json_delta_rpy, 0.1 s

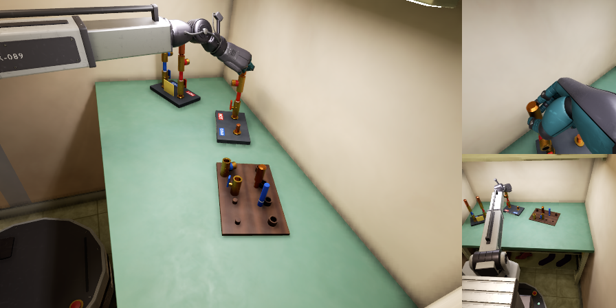R 900 130 254, 57 51 -64, 65 -76 -2, 17, tips 18 30 122, 25 62 123, 6 62 122, -8 29 64, -17 31 56. Base. Camera 422 -683 605, 40 66 -64, 90 -41 15

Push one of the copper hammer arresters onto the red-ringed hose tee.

{"arm": {"position": {"x": -0.8, "y": -0.3, "z": -1.6}, "grip": 0.02}}
